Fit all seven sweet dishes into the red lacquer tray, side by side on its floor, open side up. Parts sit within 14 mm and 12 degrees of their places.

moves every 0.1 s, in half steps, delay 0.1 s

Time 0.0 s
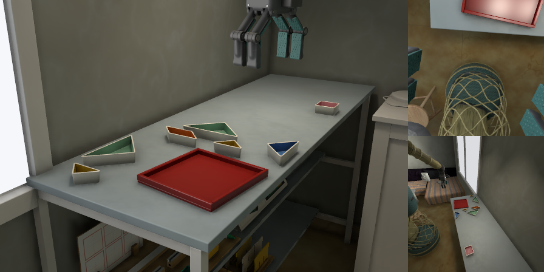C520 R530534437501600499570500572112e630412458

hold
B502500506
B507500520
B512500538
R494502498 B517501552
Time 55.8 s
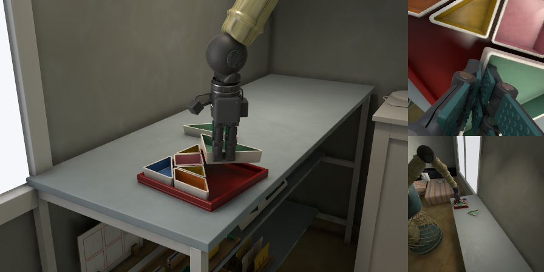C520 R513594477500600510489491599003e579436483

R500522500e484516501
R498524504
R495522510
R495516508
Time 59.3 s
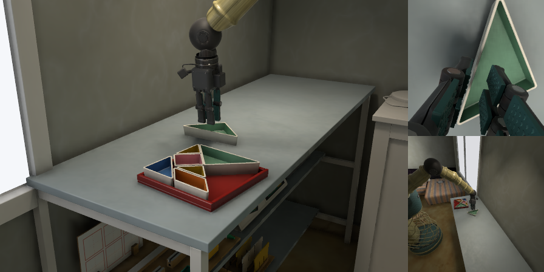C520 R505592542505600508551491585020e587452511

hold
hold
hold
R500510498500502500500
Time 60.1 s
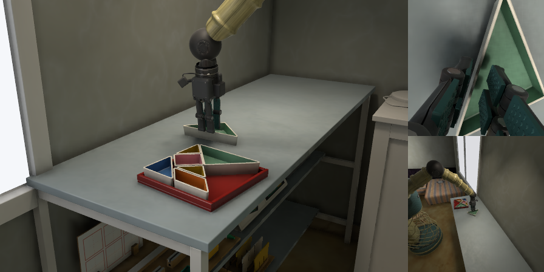C520 R505599542505600508552490585020e584455512

R500516500
hold
R500502498
R500500498500500500480
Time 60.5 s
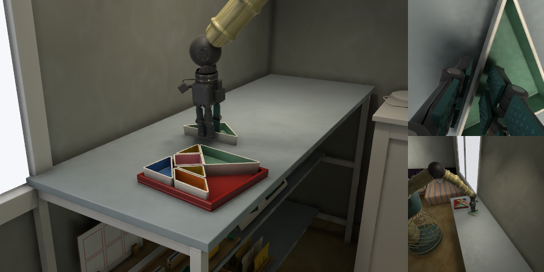C520 R505602542505600508552490585020e582458512

hold
hold
hold
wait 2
R500478500e512490503
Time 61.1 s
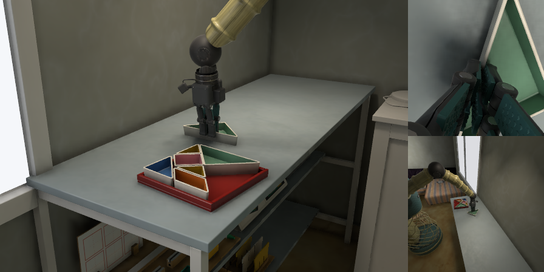C520 R505602542505600508552490585003e582458512

R500456498e520476499
R503432486500494500500e529460492
R506422470500484500500e535450486
R512442439498470500500e533452484
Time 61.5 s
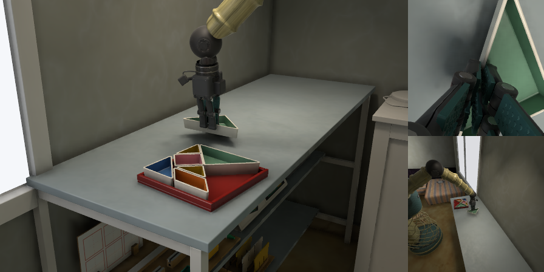C520 R505594541505600508550491586003e586453512

R516472409498456500500e525460484
R519492395498448498500
R520498391498444498500
R522500391498444500500
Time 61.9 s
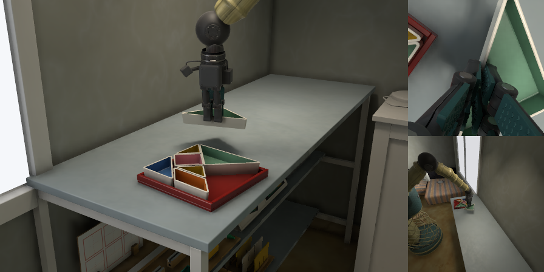C520 R508586524502600508523491597003e592443507

R522500389498444500500
R522500391498446500500e507482484
R522500391500446500500e503484484
R522498391500444500500e499484480
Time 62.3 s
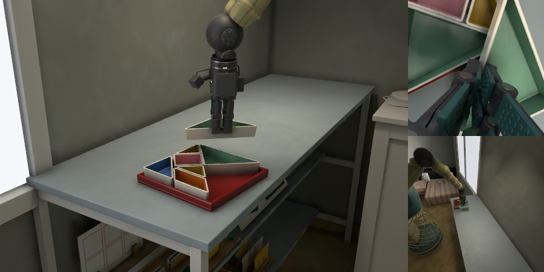C520 R512586503499600508486492599003e593438502

R520498391500444500500
R520500391500446500500
R519502397502448500500
R518508409502454500500
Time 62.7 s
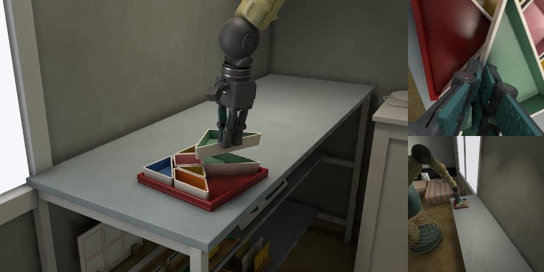C520 R517586477495600507443491582003e592434496

R513514427500464500500e479500479
R509520457500478500500e483508491
R503520482500490500500e484510495
R502514496e490506497
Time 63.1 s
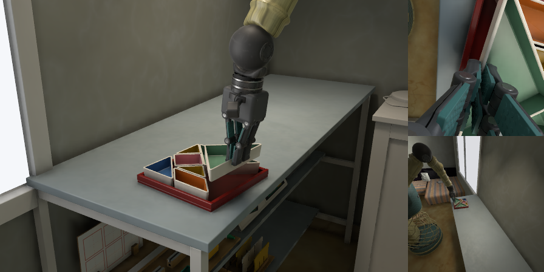C520 R520588462493600507424490564003e587433489

R500502500e498500500
hold
hold
R500502502498500502500
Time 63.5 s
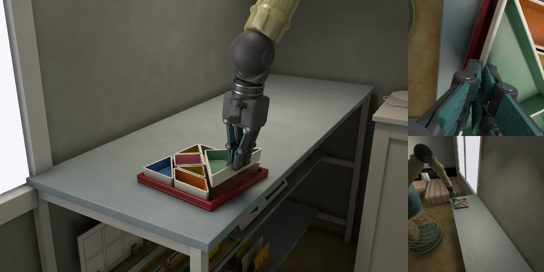C520 R521591461493600507422490562003e586434489

R500506502
R502512500
R500516500
R500522498500500500500
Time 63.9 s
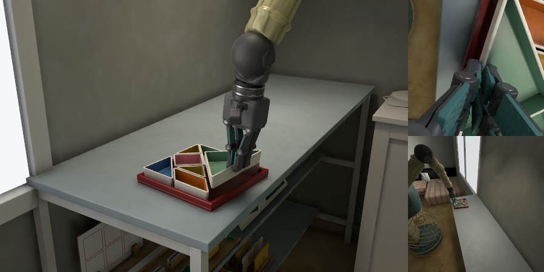C520 R521592461492600505423490563003e585435490

R500524498
R500524500
R500520500
R500516500
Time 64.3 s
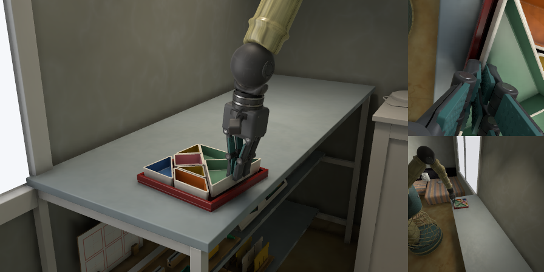C520 R521597461492600505423491563003e582437488

R500512500
hold
hold
hold
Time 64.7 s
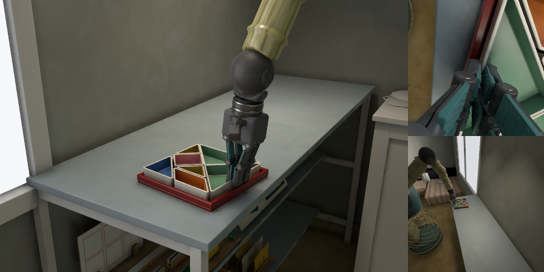C520 R521600461492600505423491563003e579438487

R500500498500500500510
R500500498500500500508
hold
hold
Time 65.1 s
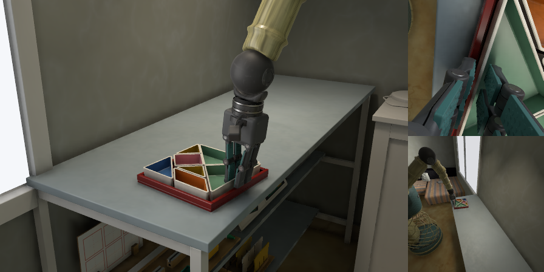C520 R521600461492600505423491563014e579438487

R500498500
R500484500
R500466500500500500540
R504444498500500500540
R508428499498500498540
